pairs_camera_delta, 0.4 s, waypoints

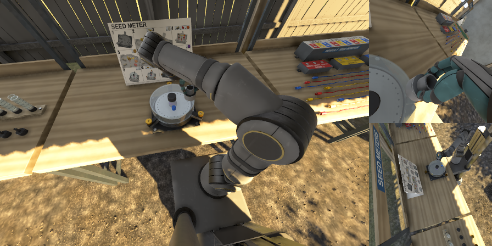R 22 -132 497, 4 52 85, 92 -36 18, 27, tips 13 19 105, 20 58 106, 6 58 105. Base. Head -10 58. Camera 520, 0 -53 -85

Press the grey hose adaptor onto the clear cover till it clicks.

position x=-80 y=-17 z=+16 rotation rx=+0.2 ry=-9.0 rz=-14.1 grip=-14 thumb thumb_x=+1 thumb_y=+22 thumb_z=-6 index index_x=-2 index_y=-9 index_z=-2 middle middle_x=-1 middle_y=-9 middle_z=-3 | base forward=+0 left=+1 turn_left=+0.1
